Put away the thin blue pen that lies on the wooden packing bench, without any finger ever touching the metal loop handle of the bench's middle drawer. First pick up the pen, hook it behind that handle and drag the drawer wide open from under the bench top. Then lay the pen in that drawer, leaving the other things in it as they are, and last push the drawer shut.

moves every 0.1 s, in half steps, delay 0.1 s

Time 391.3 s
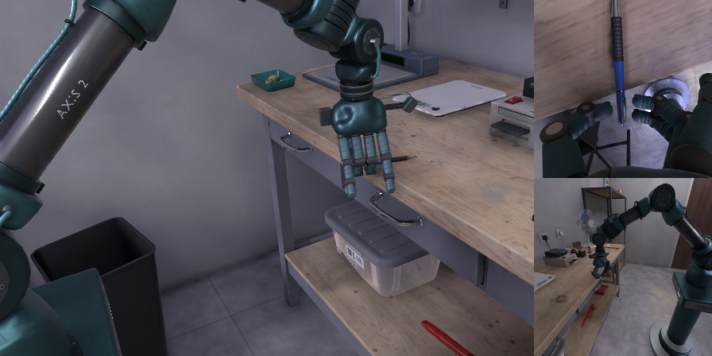C526 R531608470501600505505505400022t500478628i535596635m512519631r488519631l465599633

R501504503499500502500l500503497
Rt500503501i500501499m500498500r500498500
R501502503499500502500t500505501m500495500r500495500
Rt500505500m500495500
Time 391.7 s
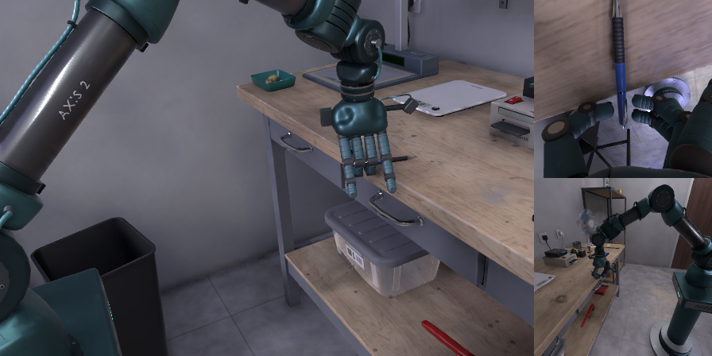C526 R531609470500600504505504400018t500481628i535601631m512517631r488517631l465602629

Rt500504500m500495500r500495500
R500500500t500504500i500502498m500495500r500495500
Rm500495500r500495500
Rt500504500m500495500r500495500
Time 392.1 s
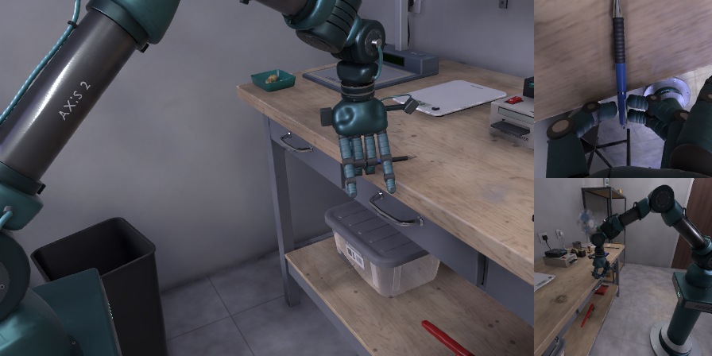C526 R531609470500600504505504400009t500484629i535600632m512512631r488512631l465603629

Rt500500499m500495500r500495500
Rt500501498m500499499r500499499
Rt500503497i500500499m500498498r500498498l500495504
Ri500497503m500499498r500499498l500494505
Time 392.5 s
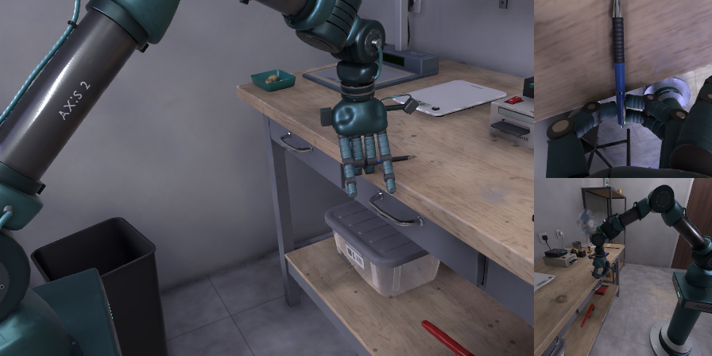C526 R531609470500600504505504400007t500484629i535600632m512509631r488509631l465602629

Rt500504498i500495504m500497499r500498499l500494505
Ri500496503l500494505
Ri500496503l500494505
Ri500496503l500493505
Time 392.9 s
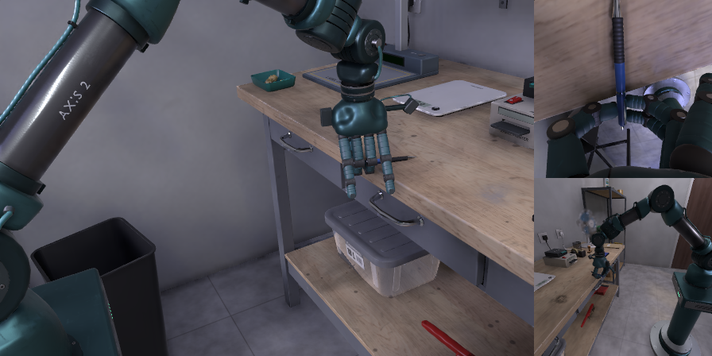C526 R531609470500600504505504400006t500485628i535594637m512509631r488509630l465594636

Rm500497498r500497499l500494504
Rt500508496i500500499m500493496r500493496l500498501
Rt500514492i500501499m500489493r500489493l500498501
Rt500516490i500499501m500487492r500487492l500496502
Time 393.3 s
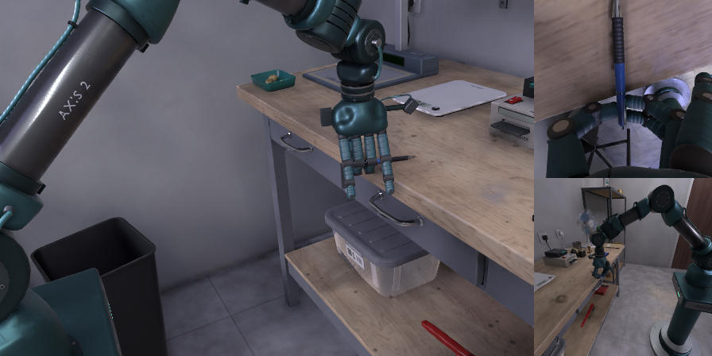C526 R531609470500600504505504400004t500486628i535591639m512508630r488508630l465589639

Ri500493504m500487492l500494503
Rt500514492i500494504m500486492r500487493l500494504
Ri500497502m500486491r500486492l500493503
Ri500497502
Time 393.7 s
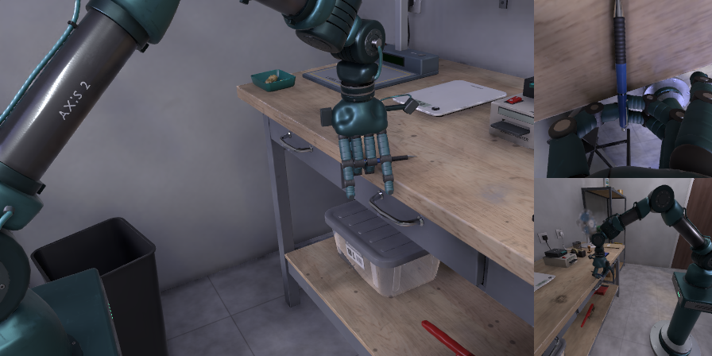C526 R531609470500600504505504400002t500488626i535587641m512508630r488508630l465582643

Ri500498501l500497501
Ri500499500l500498501
hold
Ri500498501
Rt500513493i500496502
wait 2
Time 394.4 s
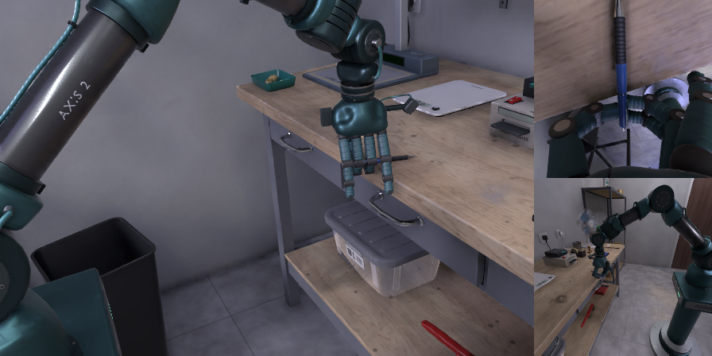C526 R531609470500600504505504400002t500488626i535583643m512508630r488508630l465577645

Ri500498501
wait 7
R493496497
R483490493
R469486487502502494500
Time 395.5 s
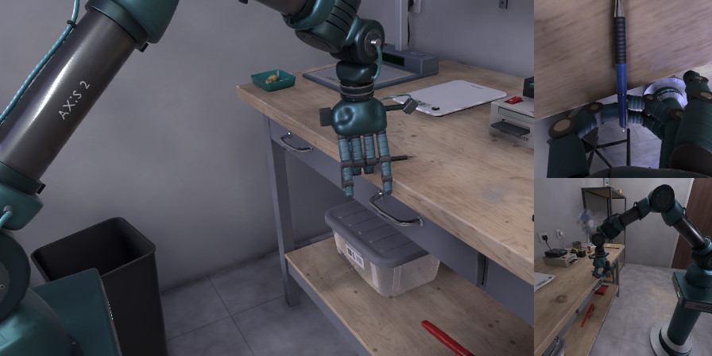C526 R530609470500600504505504400002t500488626i535580645m512508630r488508630l465577645

R456488481504502486500t500513494i500499500m500485490r500486491
R446496473503502473500
R446510469502500464500
R447526465501500455500i500499500
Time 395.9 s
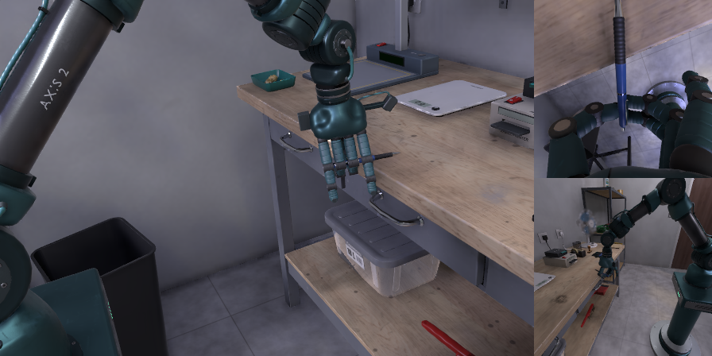C526 R521608465515599506505506400002t500488627i535579645m512508630r488508630l465577645

R451540462503500451500
R456554464503498451500
R468568467503494451500
R485590474501490455500
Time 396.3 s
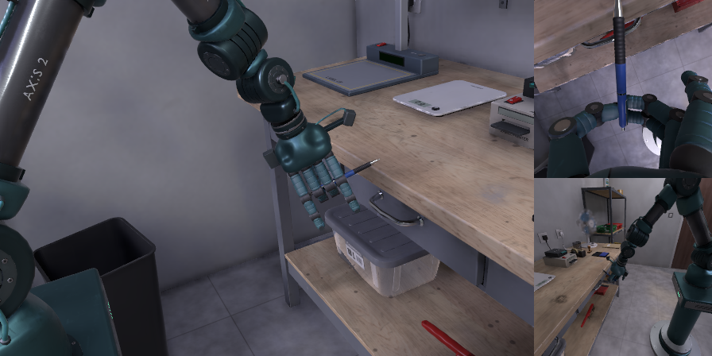C526 R513615459541591509507506400002t500488627i535578645m512508630r488508630l465577645

R498610478501488457500
R517622485501486461500
R528626490500482463500
R540628493500482468500
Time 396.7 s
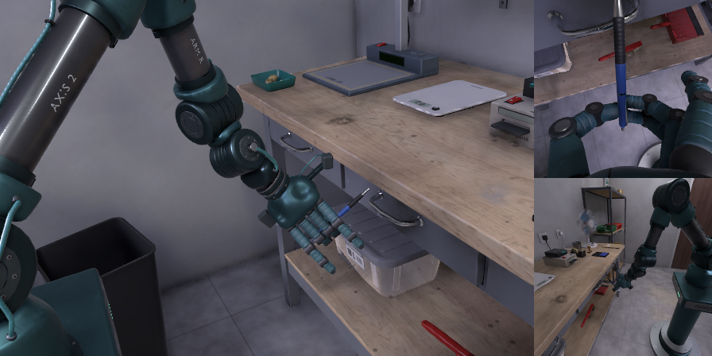C526 R515636455564576514517503402002t500488627i535578645m512508630r488508630l465577645

R546630493502480470500
R552628496503480473500
R553622498503480473500
R562592508504486474500
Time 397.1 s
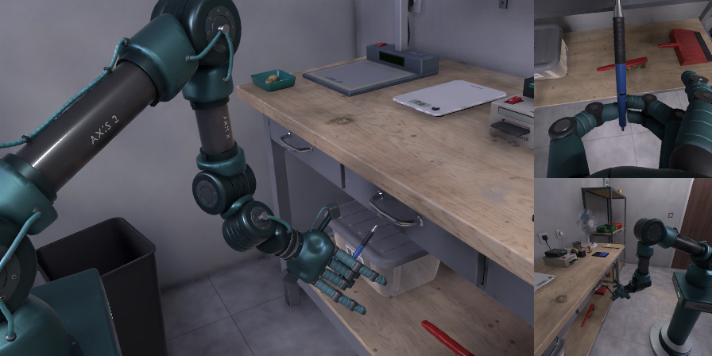C526 R523660454574563523531499405002t500488627i535578645m512508630r488508630l465577645

R568556518506490476500t500512494m500485489r500486490
R567506521506496481500
R554470521506498485500
R541444517505500489500
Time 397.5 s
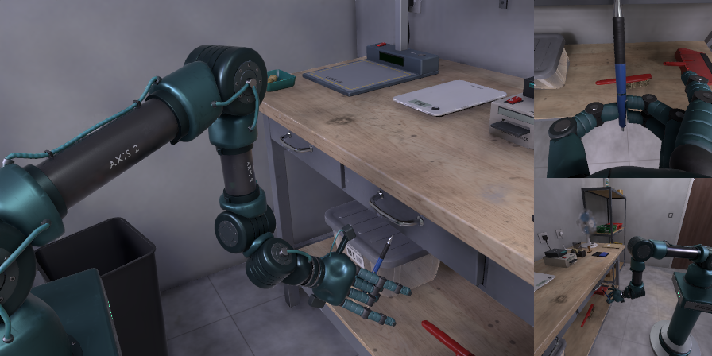C526 R536667458581550530537497407002t500488627i535578645m512508630r488508629l465577645

R534436512506502492500
R526436511
R520444508502500496500
R515458506
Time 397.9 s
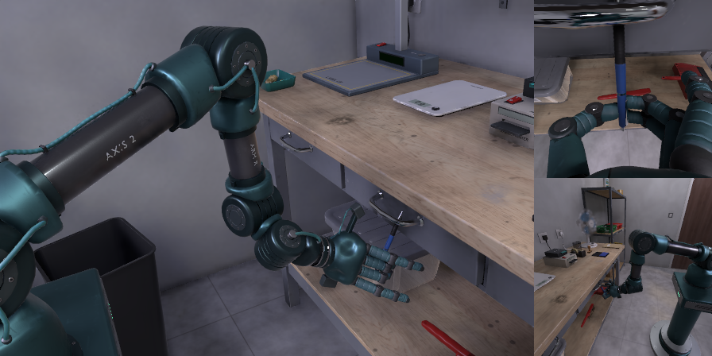C526 R542655460583546531536498407002t500488627i535578645m512508630r488508629l465577645

R509472504
R506484502t500512495
hold
hold
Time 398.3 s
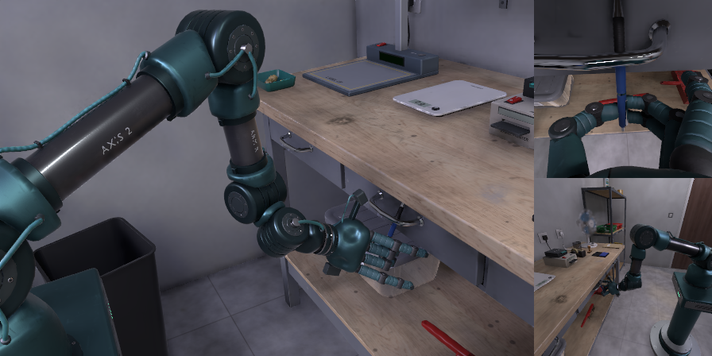C526 R543651461583545531536498407002t500488627i535578645m512508630r488508629l465577645

hold
R503490499
R504482500
R506478500
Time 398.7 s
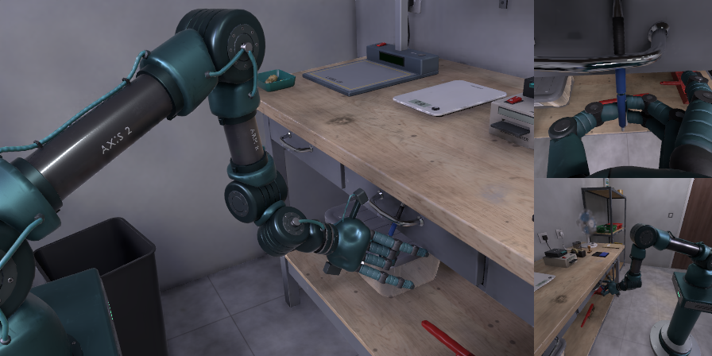C526 R543649460583545531536498407002t500487627i535578645m512508630r488508629l465577645

R504482502
R500488500
R496492498
R494496498
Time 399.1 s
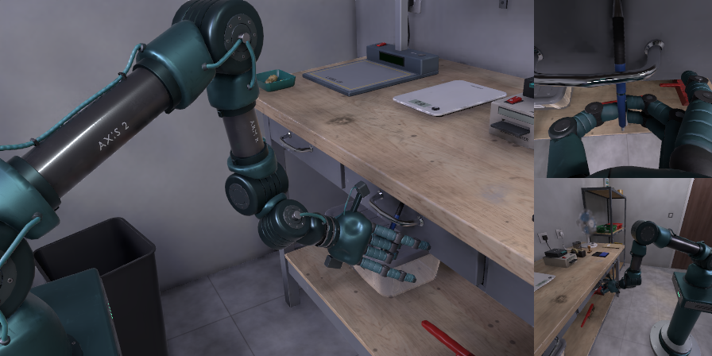C526 R544647460583545531536498407002t500487627i535578645m512508630r488508630l465577645

R493496497
R491494496
R489494495
R488494497
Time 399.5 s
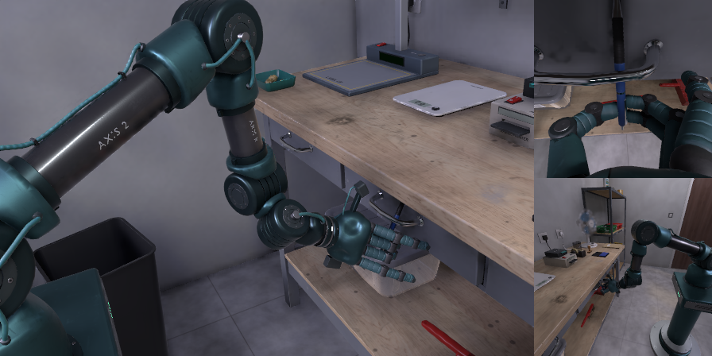C526 R543646460583545531536498407003t500486629i535578645m512508630r488508630l465577645

R486494496
R489492495t500516490
R489492495
Rt500518486m500488492r500487492
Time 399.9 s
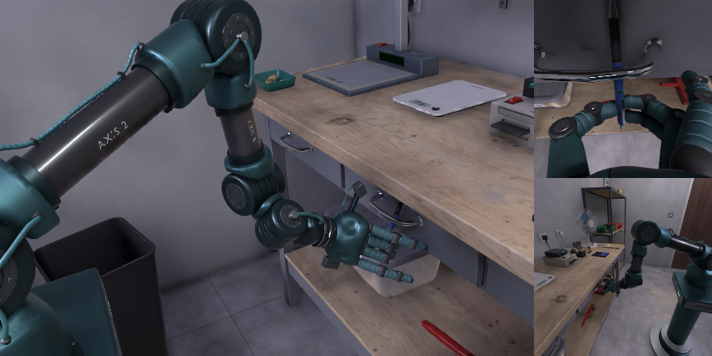C526 R542646460583546531536498407004t500485630i535578645m512507630r488508630l465577645

hold
hold
hold
R490494494
hold
R488494493
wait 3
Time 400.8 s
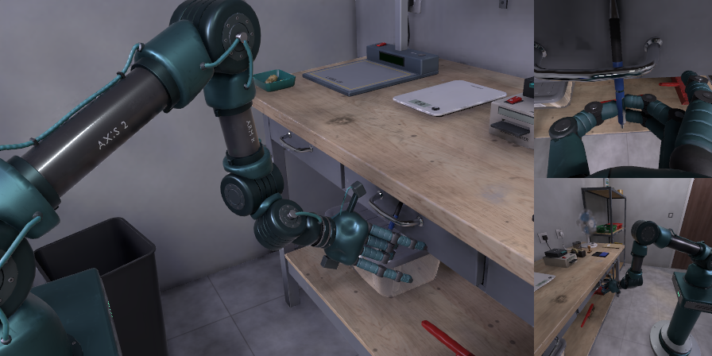C526 R542646460584545531536497407004t500486631i535578645m512508631r488508631l465577645

R487494495
hold
R485496494
R485496494
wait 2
R493492497
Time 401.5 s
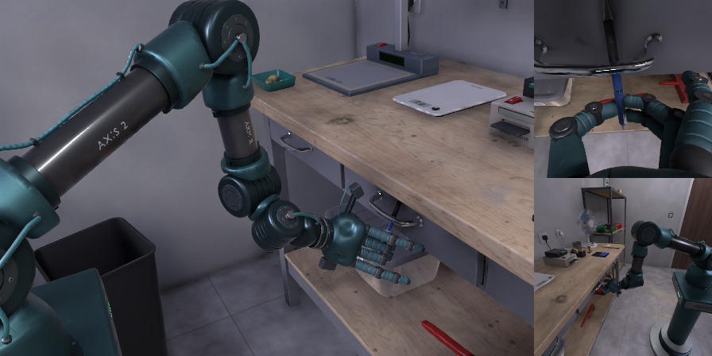C526 R541647460583546531536497407004t500486630i535578645m512507631r488508631l465577645

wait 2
R498496499
R502500501
R506500502504496500500
R507496503504494500500
